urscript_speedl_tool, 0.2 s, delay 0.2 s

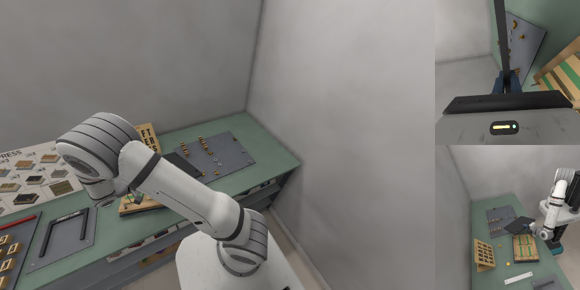R -274 590 391, 60 42 68, -27 91 -32, 12. Base. Camera 1644, 0 71 70, 100 0 0

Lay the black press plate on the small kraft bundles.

speedl(in_tool([-0.023, 0.069, -0.066, 0.34, -0.63, -0.22]), a=5)
rq_move(255)
set_base([0.000, 0.000, 0.00])
